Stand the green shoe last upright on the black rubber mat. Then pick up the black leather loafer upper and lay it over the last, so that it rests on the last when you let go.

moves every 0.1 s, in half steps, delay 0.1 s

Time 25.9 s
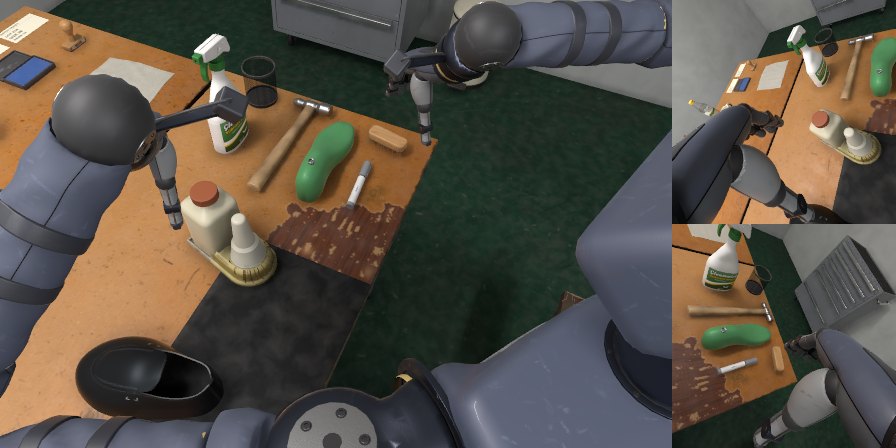C555 R534632391500600500464500593096t515488623i521606624m504606625r487607622l472604602e624590379 L453619342500600500536500407096t515512623i521394624m504394625r487393622l472396602e423611260

hold
R497504504500498500500
R490510511502494498500
R480524525505486495500
R467538541510478491500 L500500500
R457550552512472490500
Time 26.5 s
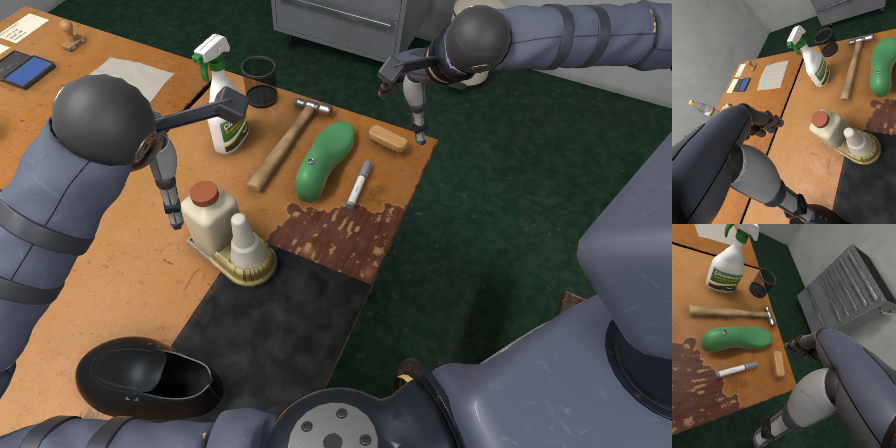C555 R531636395503600503458499591096t515488623i521606624m504606625r487607622l472604602e622592379 L453619342500600500535500407096t515512623i521394624m504394625r487393622l472396602e423611260

R452556559512468490500
R449558562514466490500
R449558562514466490500
R449560560514466490500
R449558562514466490500
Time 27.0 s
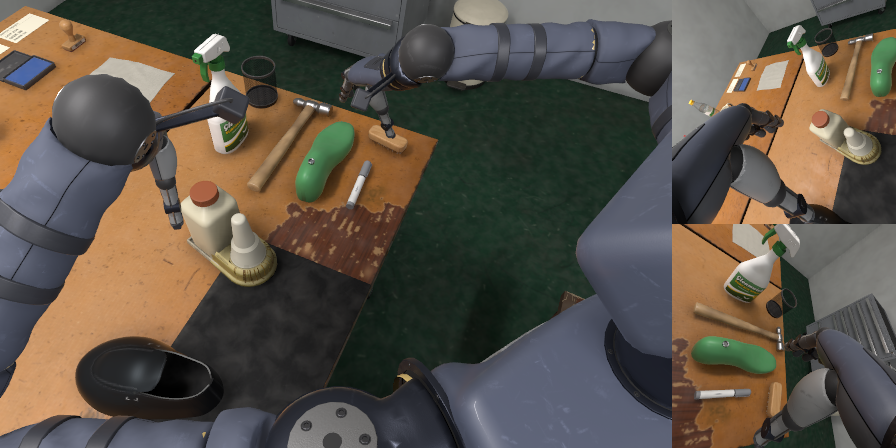C555 R519649409510599514435496576096t515488623i521606624m504606625r487607622l472604602e612599381 L453619342500600500536500407096t515512623i521394624m504394625r487393622l472396602e423611260

R449560562514466490500
R449560562514466490500
R450562559516466490500
R452566557516466490500
R462572548511474494500
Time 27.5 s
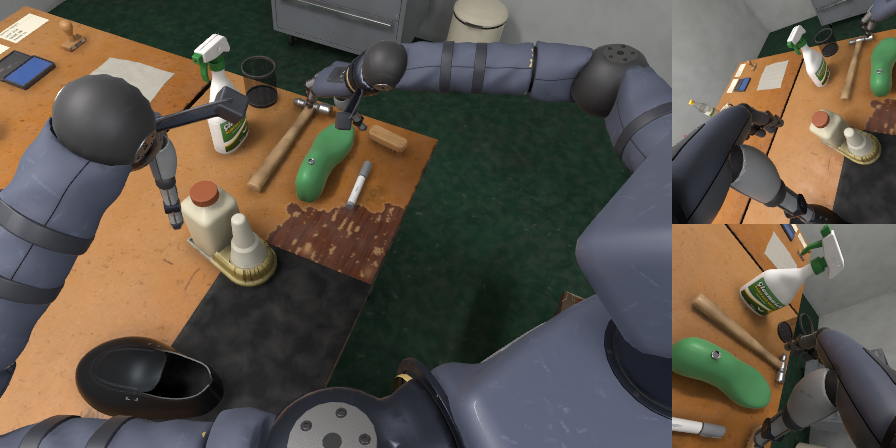C555 R505667428513594531413496549096t515488623i521606624m504606625r487607622l472604602e598607380 L453619342500600500536500407096t515512623i521394624m504394625r487393622l472396602e423611261

R471578538
R484568522
R492548509
R498526502
hold
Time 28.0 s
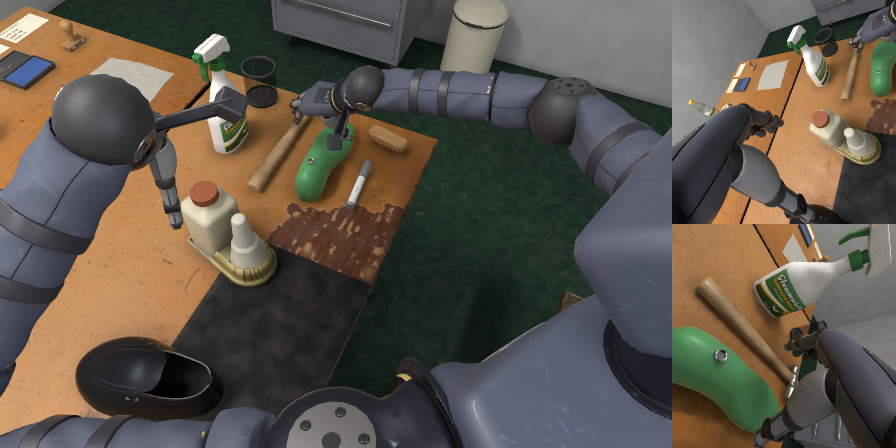C555 R499683435513593535409497541096t515488623i521606624m504606625r487607622l472604602e586617376 L453619342500600500535500407096t515512623i521394624m504394625r487393622l472396602e423611261

R502502500
hold
Rt500501500i500499500m500499500r500499500
R498506498t500505501i500495501m500495500r500495500l500497502
R497518493500498500500t500504501i500494501
R495538491t500507501i500493501m500495500r500495500l500497502
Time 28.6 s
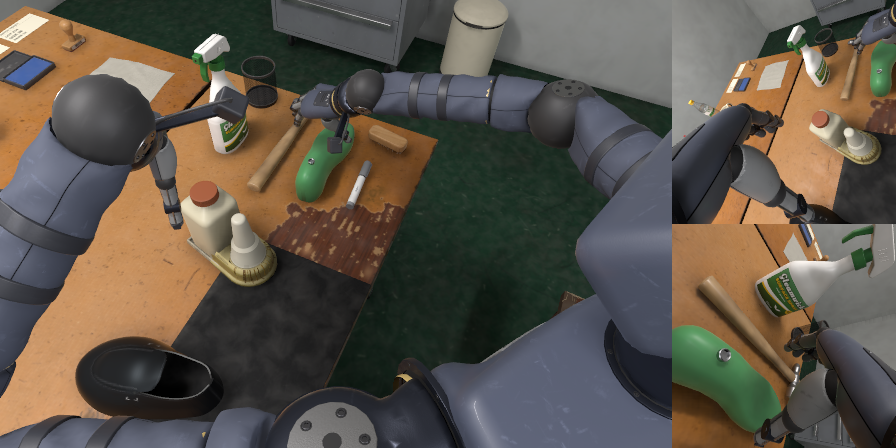C555 R499684435512593535409496541096t515490623i521603625m504605625r488605622l472604603e586619376 L453619342500600500535500407096t515512623i521394624m504394625r487393622l472396602e423611260

R494558489m500495500r500495500l500496502
R494570489t500503500i500499500m500499500l500496502
R497570495t500508501i500496500m500498500r500497500
R500558500t500501500i500501500
R500542500t500508501i500497501m500497500
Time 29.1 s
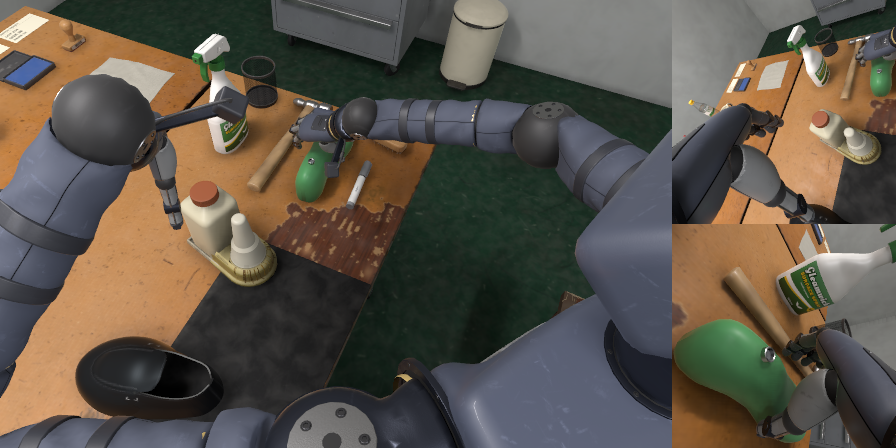C555 R498699433512593535409497540085t515498625i521596626m504599625r488598622l472598606e581627372 L453619342500600500536500407096t515512623i521394624m504394625r487393622l472396602e423611260

R500524500t500497500i500501500
R502510500t500497499
hold
hold
Rt500501500m500499500r500499500l500501499
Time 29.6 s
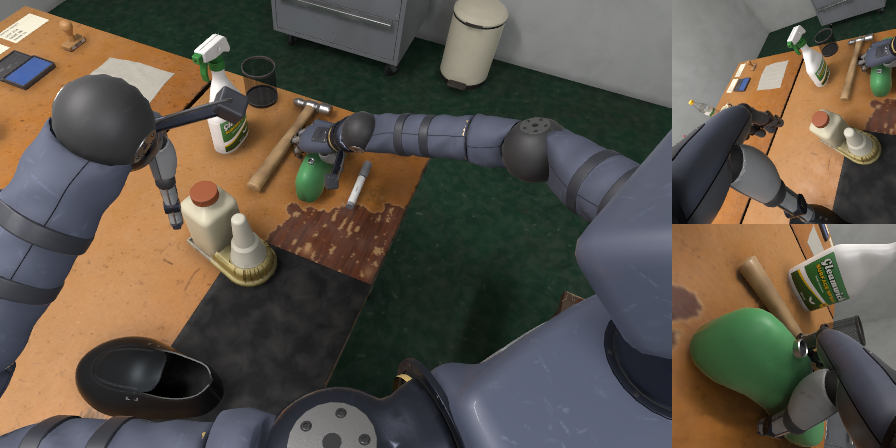C555 R498705433512593535409496540083t515498624i521596626m504596625r488597622l472597606e579631370 L453619342500600500535500407096t515512623i521394624m504394625r487393622l472396602e423611261

Rt500510500i500492500m500491500r500491500l501495502
Rt500514500i500489500m500488500r500488500l501494503
Rt500513500i500490500m500488500r500488500l501488503
Rt500499500i500490500m500488500r500488500l500483502
Ri500489500m500501500r500501500l500489500
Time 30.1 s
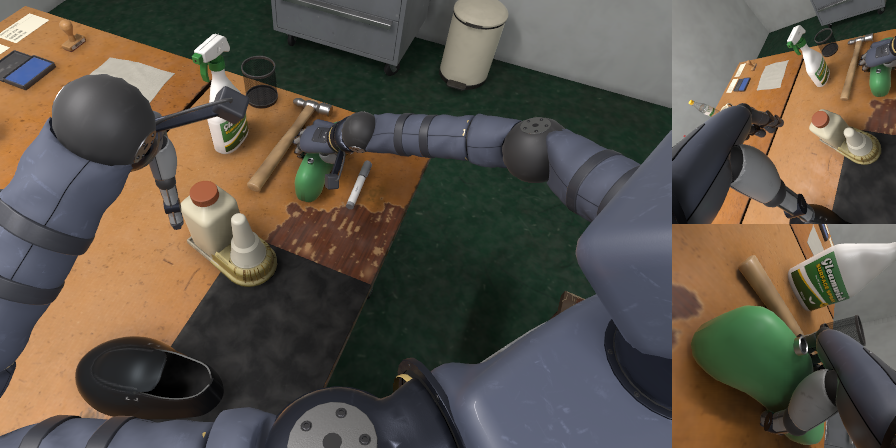C555 R498705433512593536408496540065t515506624i521585626m504586626r487587622l473587610e579631370 L453619342500600500535500407096t515512623i521394624m504394625r487393622l472396602e423611260

Rt500503500i500501499m500500499r500500499l499499498
Rt500519499i500499499m500500499r500500499
Rt501531497i500493499m500493499r500497500l500503500
Rt501535496i500485499m500490499r500495500
Rt501532496
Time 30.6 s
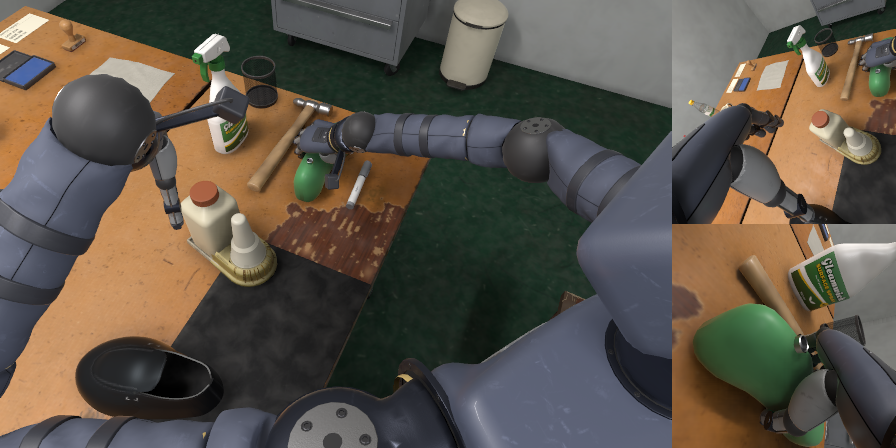C555 R498705433512593535409496540062t516507624i521582625m504586625r487586621l472582609e579631370 L453619342500600500535500407096t515512623i521394624m504394625r487393622l472396602e423611260

Rt501533494i499481497m500486498r501494500l500497500
hold
Rt500533494
Ri500483498
hold
R500492500
R500478500
R500450498
R501418492
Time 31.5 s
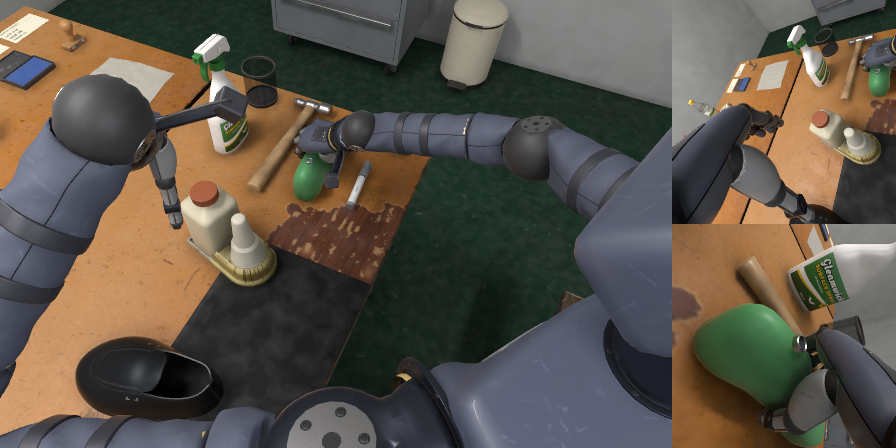C555 R498704433512593535409497540061t517507624i521582625m504585625r487586622l472580609e580630371 L453619343500600500535500407096t515512623i521394624m504394625r487393622l472396602e423611260

R502410466
R503426432500496500500
R506456404500494500500
R508480390500494500500e538494513
R507494384500494500500
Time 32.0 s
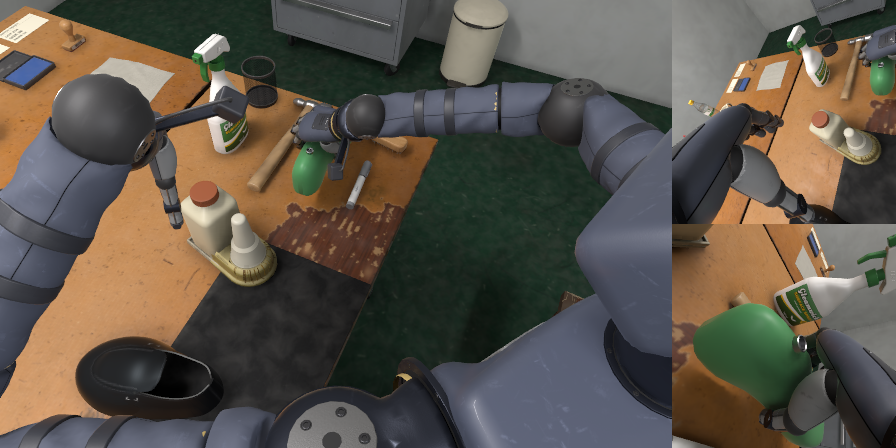C555 R498687423511593536408496539061t517507624i521582626m504585625r487586622l472580609e591618378 L453619342500600500535500406096t515512623i521394624m504394625r487393622l472396602e423611260

R505498383498494498500t498534494m501488498
R503498383498492498500
R499498382500492500500
R495498384500494500500
R491498385498494500500
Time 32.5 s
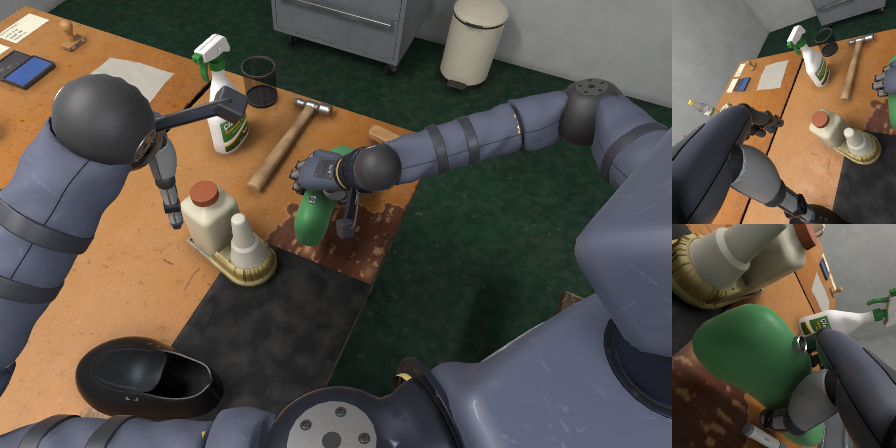C555 R500686393509592537406496533061t517507624i522581626m504585625r487586622l472580609e596620378 L453619342500600500535500407096t515512623i521394624m504394625r487393622l472396602e423611260

R485498386498492498500
R481498385500492498500
R476498387500494500500e445526477
R474498388498494500500e440526472
R472498390498494500500e437526467
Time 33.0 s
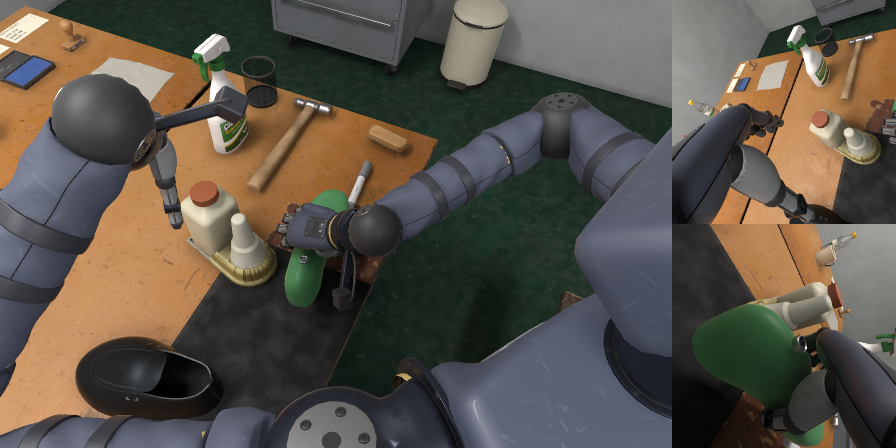C555 R495687359506592538404496526061t517507624i522581626m505585625r488586622l472580609e585624374 L453619342500600500535500407096t515512623i521394624m504394625r487393622l472396602e423611260

R470498390500492500500e441554454
R467504391500492500500e451584439
R469512395500494500500e457594428
R475528417500496500500e466572436
R485546447e472530461
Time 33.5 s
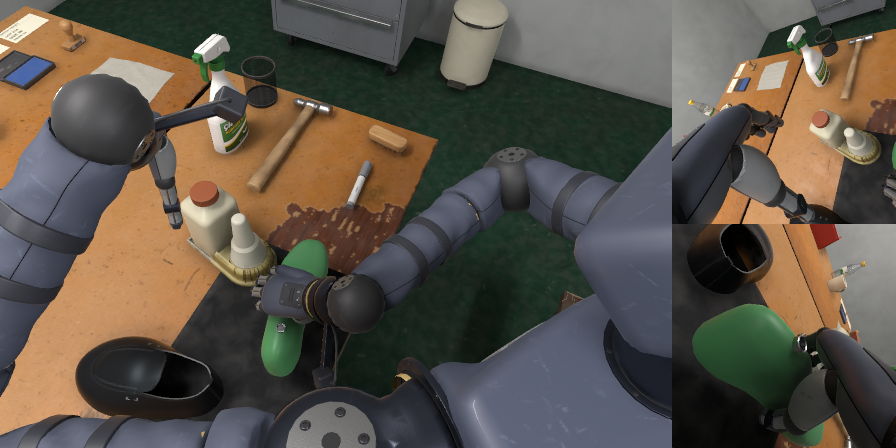C555 R487688330504593537402496521061t517507624i522581626m505585625r488586622l472580609e571641361 L453619342500600500535500407096t515512623i521394624m504394625r487393622l472396602e423611261

R494556475e478498486
R499558492e484488497
R500548498e490488500
R502532500e492492499
R502514498e496496499
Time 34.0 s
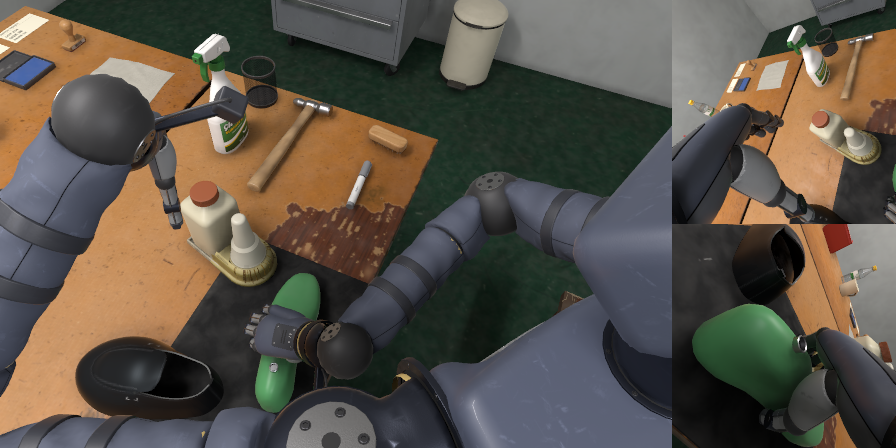C555 R485702323504593538402496520061t517507624i522581626m505585625r488586622l472580609e565644355 L453619342500600500535500407096t515512623i521394624m504394625r487393622l472396602e423611261

R500502498e498496500
hold
hold
R500498500
hold
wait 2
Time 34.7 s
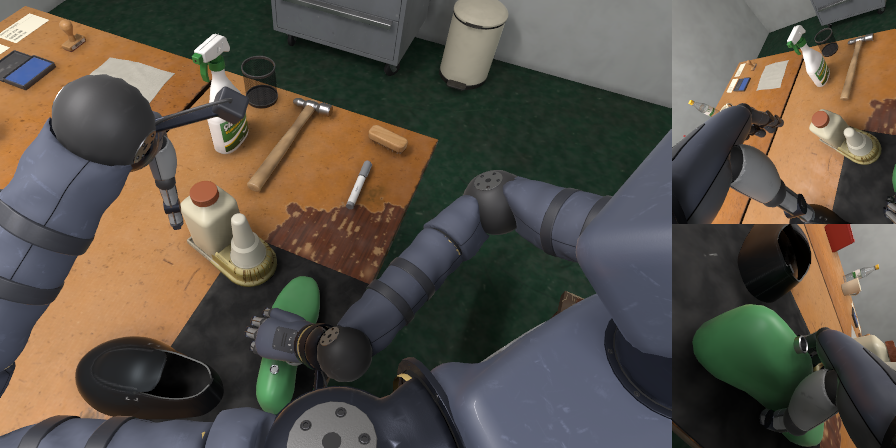C555 R485704323504593537402496520061t516507624i522581626m504585625r487586622l472580609e565643355 L453619342500600500535500407096t515512623i521394624m504394625r487393622l472396602e423611260

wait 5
Rt498523498i499489499m500492499r501496500
Rt500505500i500497500m500498500r500499500
Rt500499500i500501500m500501500r500501500l500501500
Rt500498500i500502500m500502500r500503500l500503500
Rt500497500i500504500m500504500r500504500l500504500
Rt500496500i500507500m500505500r500505500l500507500
Rt499489500i500514500m500513500r500512500l500517496
R500502500m500510500r500510500
Rt499494500i499508500r500506500
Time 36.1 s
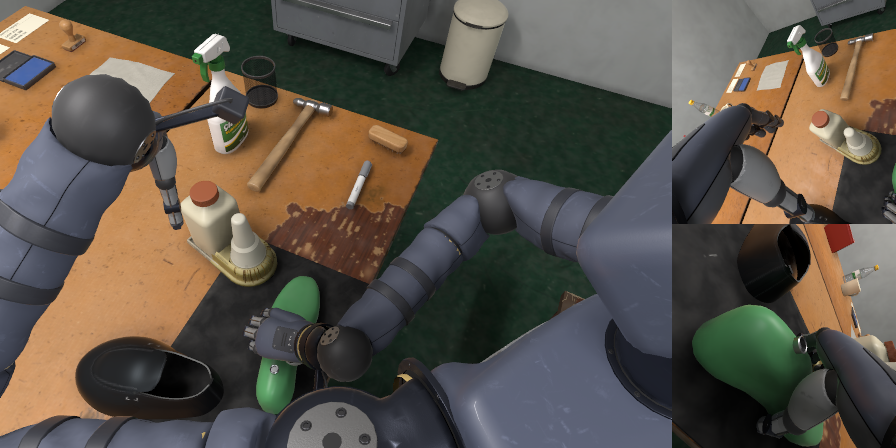C555 R485704323504593537402496520078t516499625i522591626m504593626r487594622l472590608e565643355 L453619342500600500535500407096t515512623i521394624m504394625r487393622l472396602e423611260

Rt500499500
Rt500501500
hold
R502496500
R502486498e504502501
R502468498e508508501
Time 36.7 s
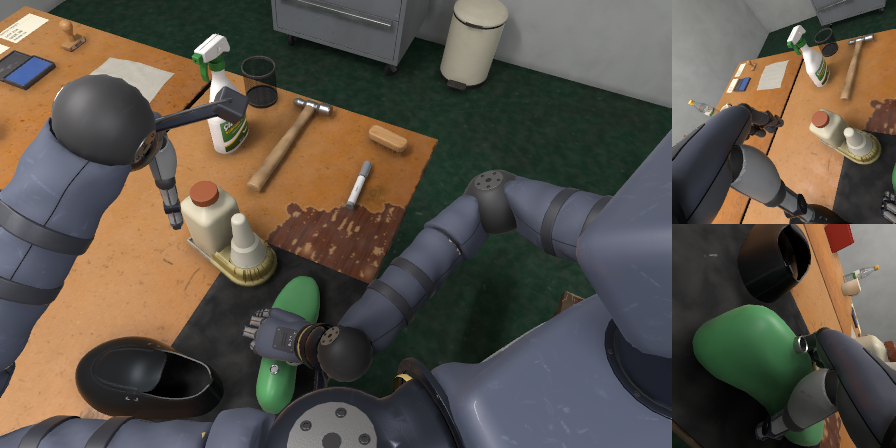C555 R485704323504593537402496520090t515494625i521599626m504600626r487600622l472599605e565643355 L453619342500600500535500407096t515512623i521394624m504394625r487393622l472396602e423611260

R502438500e505498507
R502414502
R503398505
R512396512 L498502498
R534406530e522458536 L497510493500504500500
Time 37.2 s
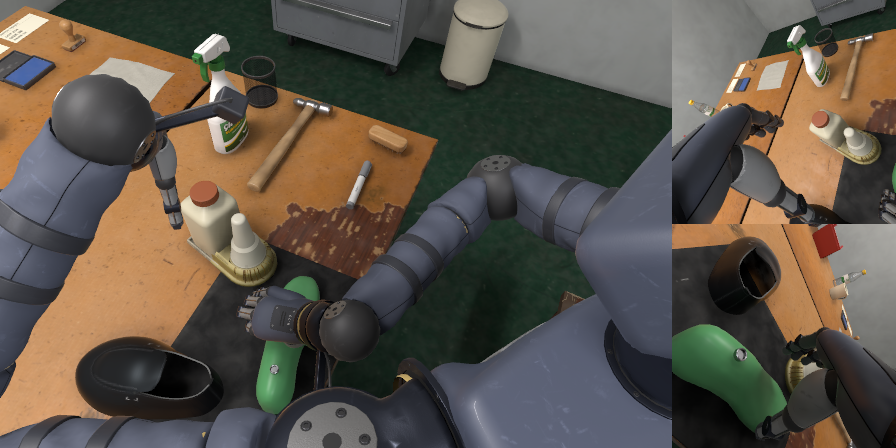C555 R486683324504593537402496520090t515494625i521599626m504600626r487600622l472599605e565638358 L453619342500600500535500406096t515512623i521394624m504394625r487393622l472396602e423611260

R555424548e551468547 L492522487500508500500
R573448561e574476553 L484540475500514500500
R580464568e588476553 L476558463500518500500
R583472571e601478549 L469572452500522500500
R583472571e608474542 L468578448500526500500
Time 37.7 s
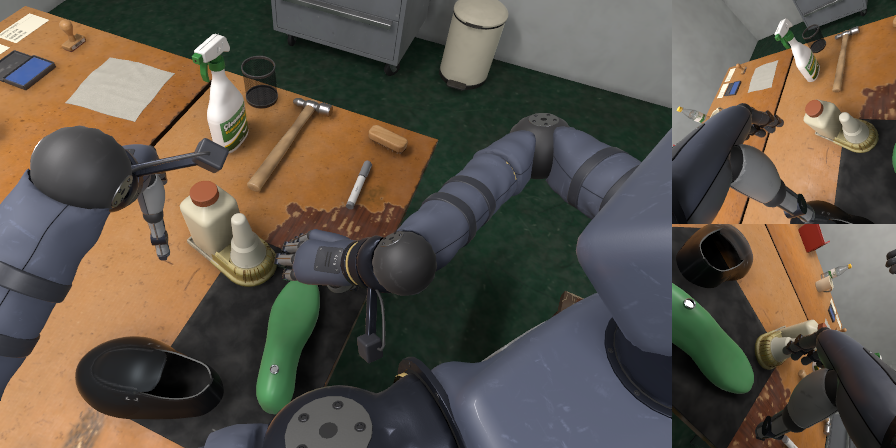C555 R502667338504593537402496520090t515494625i521599626m504600626r487600622l472599605e580629371 L448630336500600500524500403096t515512623i521394624m504394625r487393622l472396602e424608245

R583472573e614472535 L466580448500526498500
R583472573e617472526 L466580450500526498500
R583474573 L464582449500526500500
R581472572 L464582449502526500500
R582472570 L466582450502526500500
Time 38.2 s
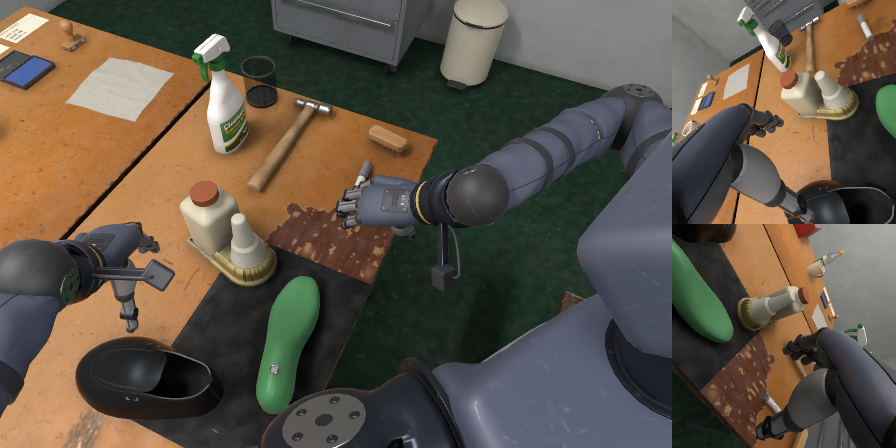C555 R525660357504593537402496520090t515494625i521599626m504600626r487600622l472599605e611622379 L439652322500600499500499400096t515512623i521394624m504394625r487393622l472396602e433591221

R583472571 L466582450500526500500
R583472573 L469584454500526500500
R580472570 L472584461500520500500
R574474565 L480582472500512500500
R565478558 L488572484
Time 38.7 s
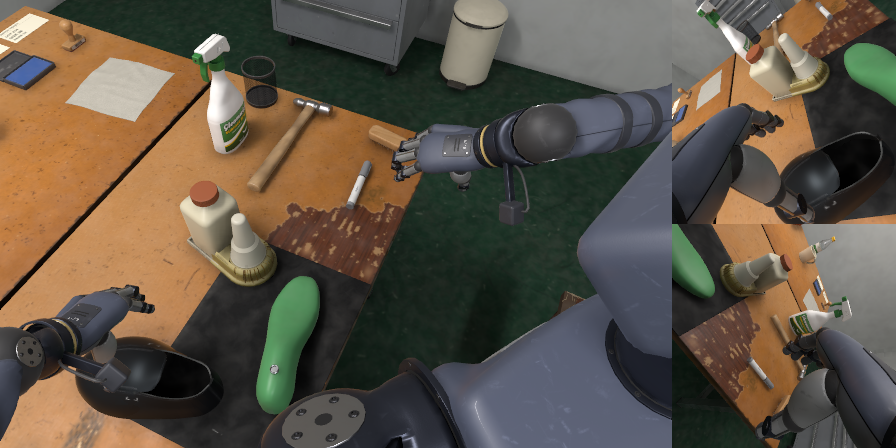C555 R547652376504593537402496520090t515494625i521599626m504600626r487600622l472599605e644613373 L431674310500600500479500402096t515512623i521394624m504394625r487393622l472396602e435589218

R546486540 L497552493
R526492525 L498530498
R512496512 L500514500
hold
hold
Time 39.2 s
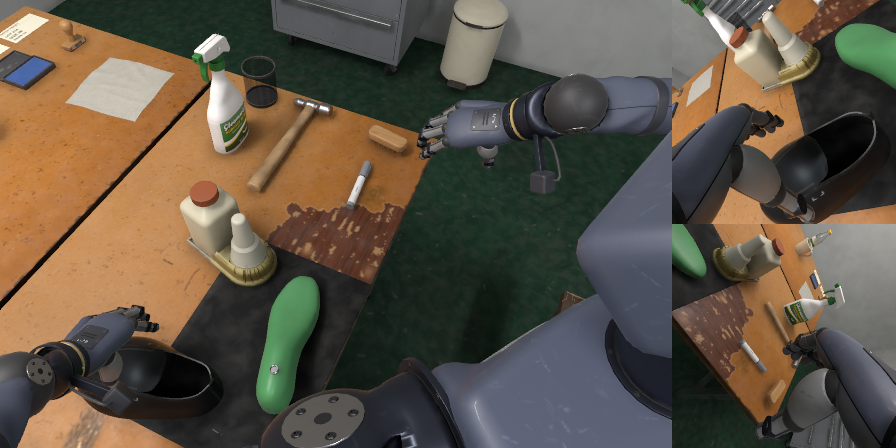C555 R555650384504593537402496520090t515494625i521599626m504600626r487600622l472599605e657610366 L430684309500600500478500402096t515512623i521394624m504394625r487393622l472396602e433593220

hold
L502508500500498500500
L502522500
L502538500500496502500
L502550502500496502500
L502554502
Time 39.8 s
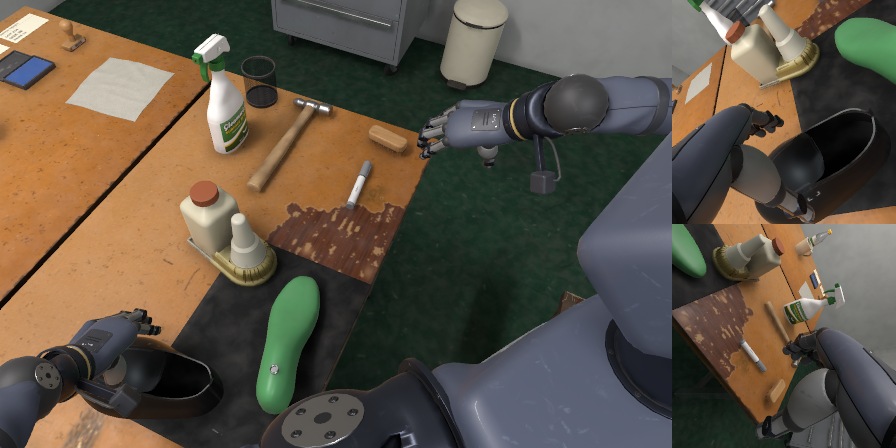C555 R556650384504593537402496520090t515494625i521599626m504600626r487600622l472599605e657610366 L430689309500600500480500402096t515512623i521394624m504394625r487393622l472396602e432595222

L500550500
L500540500
L500528500
L500516498
hold
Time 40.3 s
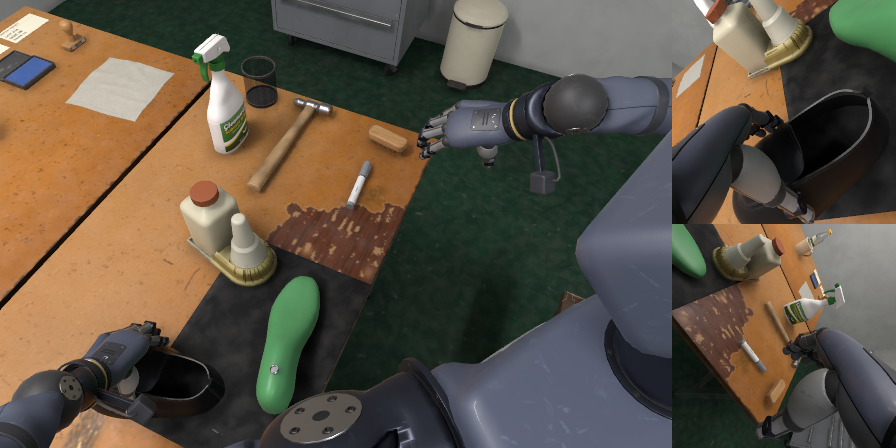C555 R555650384504593537402496520090t515494625i521599626m504600626r487600622l472599605e657610366 L430700309500600500481500402096t515512623i521394624m504393625r487393622l472396602e429600227

L500500500
hold
Lt500496501i500504501m500505500r500504500l500503502
Lt500488501i500512501m500513500r500512500l500509505
Li500513501r500512500
Lt500486501i500511500m500512500r500512500l501509504
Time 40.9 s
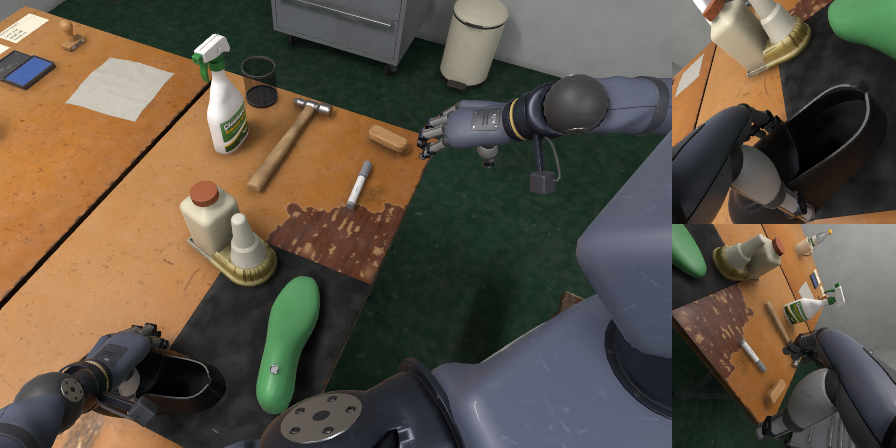C555 R555650384504593537402496520090t515494625i521599626m504600626r487600622l472599605e657610366 L430701309499600500481500402095t515509624i521400626m504398625r488398622l472399604e429601227

Lt500487500i500510500m500512500r500512500l501510503
Lt500493501i500501500m500502500r500507500l500505502
Lt500494500i500501500m500501500r500506500l500505501
Lt500495500i500502500m500501500r500506500l500504500
hold
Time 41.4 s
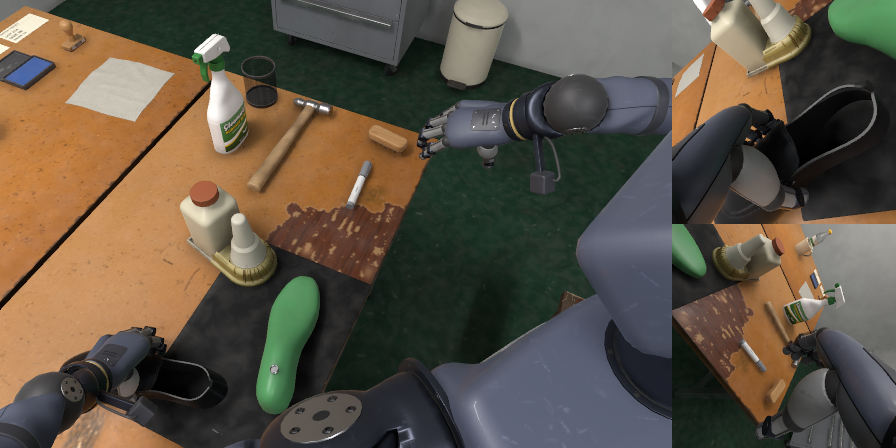C555 R555650384504593537402496520090t515494625i521599626m504600626r487600622l472599605e657610366 L430701309499600500481500402069t516495625i521411626m504410625r487412622l472411609e429601227

hold
Lt499496500i500502500m500502500r500504500l500502500
Lt499496500i500502500m500502500
L500496500i500502500m500502500l500502500
L500484500t500496500i500502500m500502500r500503500l500502500
L500466500t500497500i500502500r500504500l500502500
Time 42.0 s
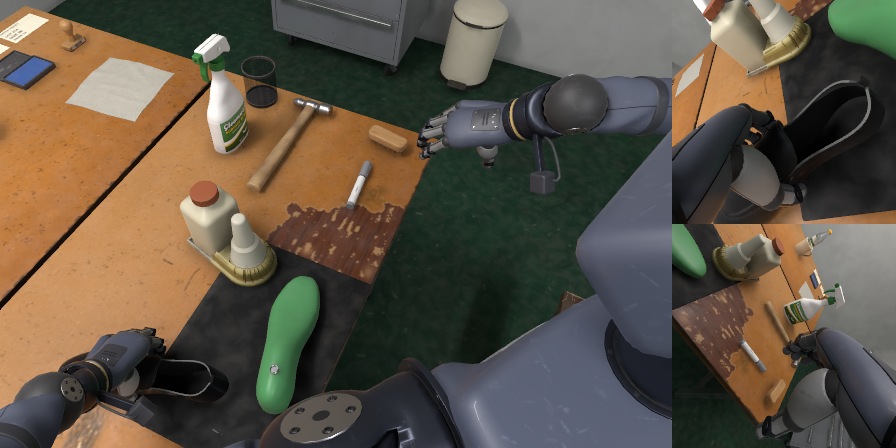C555 R555650384504593537402496520090t515494625i521599626m504600626r487600622l472599605e657610366 L430701309499600500481500402059t515489624i521416626m504415625r487418622l473417609e429600227

L500442500t500498500m500502500l500502500
L504420501r500504500l500502500
L510404502l500502500
L520404503500502500500i500501500m500501500e524468464
L529422507500512500500
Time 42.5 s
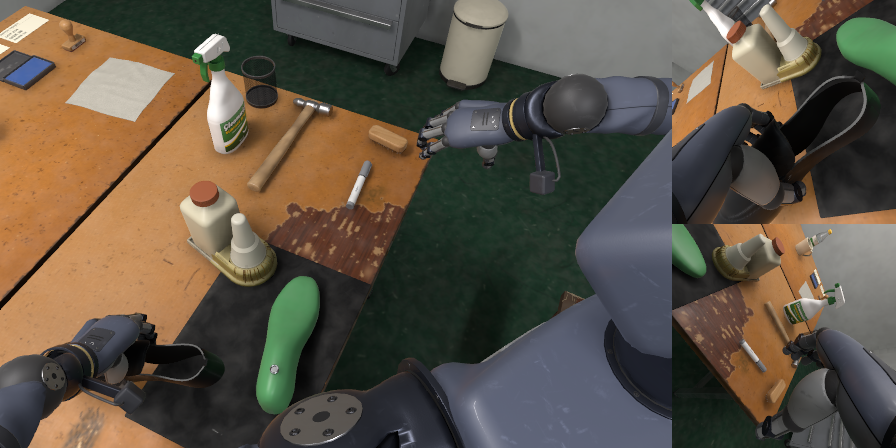C555 R555650384504593537402496520090t515494625i521599626m504600626r487600622l472599605e657610366 L431684309499600500481500402056t516488624i521418626m504417625r487421622l473420609e433592221

L535446508500522498500l500501500
L537468508498530498500r501502500
L535480510500534498500l500501500
L535486510500536498500
L535490508500538500500
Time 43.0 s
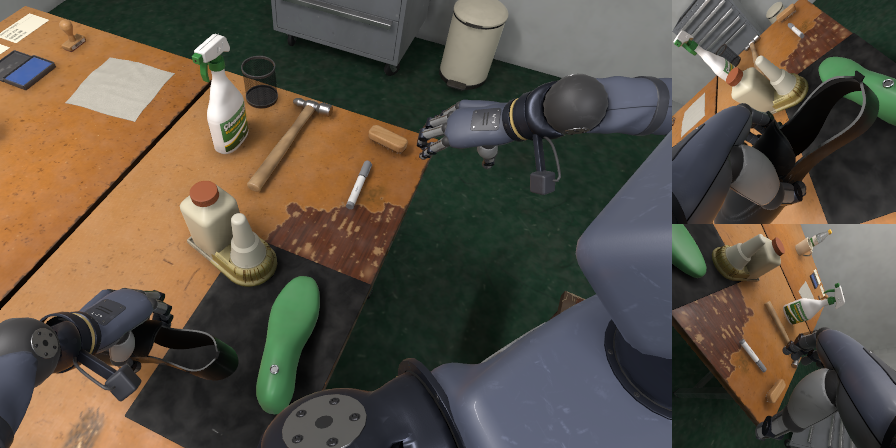C555 R555650384504593537402496520090t515494625i521599626m504600626r487600622l472599605e657610366 L440670311500600500461500408055t516488624i521419626m504417625r488422622l472421609e435592218

L537494508500538500500
L537496510500536500500
L537496510500536500500
L537498508500536498500
L537498508498536498500
